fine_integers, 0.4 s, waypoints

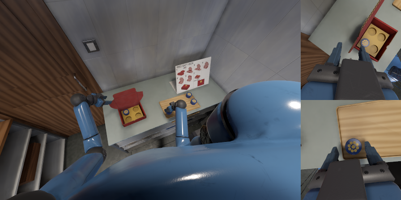R 431 -340 82, 38 3 -93, 6 -100 0, 76. L 602 137 247, 37 -47 -80, -88 -46 -13, 50. Base. Camera 95 -25 897, 50 -19 -84, -35 -94 0
43073,-34035,8221,-30661,-881,-6042,7567,60160,13675,24675,23609,-14965,8738,4973,0,0,0

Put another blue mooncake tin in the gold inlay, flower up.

43009,-34532,8193,-30733,-890,-5982,7567,60182,13698,24659,23613,-14963,8734,4973,2,7,5
